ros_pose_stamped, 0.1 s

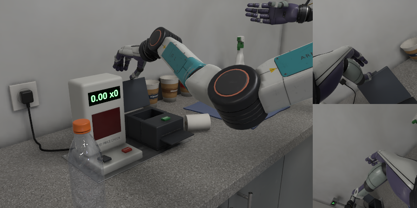R 535 -159 1323, 39 91 14, 92 -38 -7, 93, tips 15 -10 122, 21 103 119, 4 105 123, -13 105 119, -28 101 98. L 763 264 1119, 53 0 -85, -85 0 -53, 30, tips 16 -27 122, 21 -72 123, 4 -72 123, -12 -73 120, -27 -74 108. Camera -5 857 1317, 69 -65 -31, -69 -73 -2
right_pose: {position: {x: 0.5348, y: -0.1593, z: 1.3228}, orientation: {x: -0.558, y: -0.341, z: -0.617, w: 0.438}}
right_gripper: {position: 0.0931}
right_thumb: {thumb_x: 0.0148, thumb_y: -0.0097, thumb_z: 0.1220}
right_index: {index_x: 0.0213, index_y: 0.1034, index_z: 0.1191}
right_middle: {middle_x: 0.0039, middle_y: 0.1051, middle_z: 0.1229}
right_ring: {ring_x: -0.0126, ring_y: 0.1054, ring_z: 0.1195}
right_little: {little_x: -0.0284, little_y: 0.1015, little_z: 0.0984}
left_pose: {position: {x: 0.7627, y: 0.2642, z: 1.1188}, orientation: {x: -0.679, y: 0.682, z: -0.193, w: 0.193}}
left_gripper: {position: 0.0298}
left_thumb: {thumb_x: 0.0159, thumb_y: -0.0271, thumb_z: 0.1218}
left_index: {index_x: 0.0212, index_y: -0.0717, index_z: 0.1229}
left_middle: {middle_x: 0.0041, middle_y: -0.0720, middle_z: 0.1228}
left_ring: {ring_x: -0.0124, ring_y: -0.0731, ring_z: 0.1197}
left_little: {little_x: -0.0272, little_y: -0.0742, little_z: 0.1077}

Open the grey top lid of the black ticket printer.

right_pose: {position: {x: 0.5350, y: -0.1593, z: 1.3232}, orientation: {x: -0.558, y: -0.341, z: -0.617, w: 0.438}}
left_pose: {position: {x: 0.7630, y: 0.2645, z: 1.1179}, orientation: {x: -0.679, y: 0.681, z: -0.193, w: 0.195}}
left_gripper: {position: 0.0373}
left_thumb: {thumb_x: 0.0148, thumb_y: -0.0196, thumb_z: 0.1228}
left_index: {index_x: 0.0212, index_y: -0.0713, index_z: 0.1230}
left_middle: {middle_x: 0.0041, middle_y: -0.0718, middle_z: 0.1230}
left_ring: {ring_x: -0.0125, ring_y: -0.0730, ring_z: 0.1197}
left_little: {little_x: -0.0270, little_y: -0.0744, little_z: 0.1077}
